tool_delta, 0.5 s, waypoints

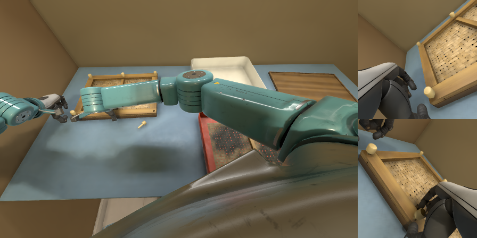R -285 484 343, -1 100 1, -33 -1 95, 20, tips 17 22 105, 17 71 107, 6 43 68. L -477 465 326, -7 100 7, 32 9 -94, 21, tips 17 -22 107, 17 -72 108, 6 -44 74. Base. Head -26 57. Camera 514, 0 84 54, 100 0 0

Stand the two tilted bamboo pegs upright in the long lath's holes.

R474498446500500496502t499499501i499501501m500500506 L501498473500499504499t500500500i500500500m500500500 B500500500
